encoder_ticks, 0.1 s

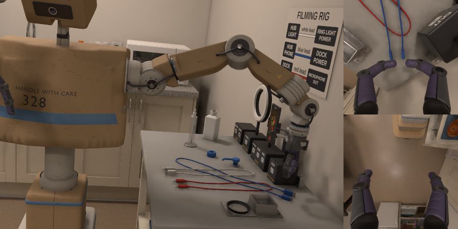R joints 149 -2 -127 75 -73 65 67, 392 -119 296, 0 0 -100, 0 100 0, 126, tips 0 -74 146, 0 74 147. L joints -11 119 -48 68 -38 47 40, 162 747 67, -1 -1 -100, -76 66 0, 17, tips 0 18 129, 0 -16 130. Torso joints 493. Base. Camera 1208 183 533, -95 15 -26, 12 99 11
3739,2024,599,2900,1214,2783,2807,126,0,-74,146,0,74,147,1925,3398,1503,2821,1617,2584,2507,17,0,18,129,0,-16,130,493,0,0,2048

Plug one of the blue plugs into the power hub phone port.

3739,2023,598,2900,1214,2784,2806,126,0,-74,146,0,74,147,1872,3373,1529,2763,1632,2602,2500,11,0,15,128,0,-10,128,493,0,0,2048
